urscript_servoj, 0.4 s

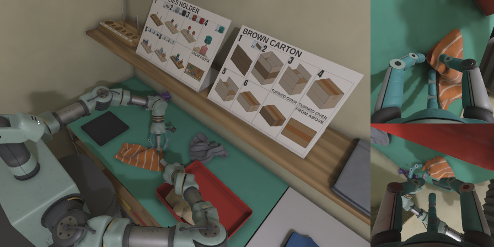R joints 107 55 -129 122 -86 14 73, 474 -123 115, 30 73 -62, -92 39 2, 35, tips 0 -26 147, 22 13 147, -22 13 147. L joints 89 11 -117 49 -66 89 -132, 559 38 28, -34 -40 -85, -55 -65 53, 35, tips 0 25 147, 22 -13 147, -22 -13 147. Torso joints 295. Base. Camera 47 -579 1043, 53 46 -71, 70 -71 6
servoj([1.8755, 0.9614, -2.2579, 2.1215, -1.4934, 0.2482, 1.2767]) # right
rq_move(191) # right
set_thumb([0.000, -0.026, 0.147]) # right
set_index([0.022, 0.013, 0.147]) # right
set_middle([-0.022, 0.013, 0.147]) # right
servoj([1.5591, 0.1939, -2.0418, 0.8604, -1.1471, 1.5620, -2.3075]) # left
rq_move(192) # left
set_thumb([0.000, 0.025, 0.147]) # left
set_index([0.022, -0.013, 0.147]) # left
set_middle([-0.022, -0.013, 0.147]) # left
set_torso([0.295])
set_base([0.000, 0.000, 0.0000])

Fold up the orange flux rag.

servoj([1.8755, 0.9617, -2.2573, 2.1214, -1.4918, 0.2492, 1.2752]) # right
servoj([1.5591, 0.1936, -2.0418, 0.8596, -1.1471, 1.5627, -2.3082]) # left
rq_move(222) # left
set_thumb([0.000, 0.016, 0.147]) # left
set_index([0.014, -0.008, 0.147]) # left
set_middle([-0.015, -0.008, 0.147]) # left
set_base([0.000, 0.000, 0.0004])
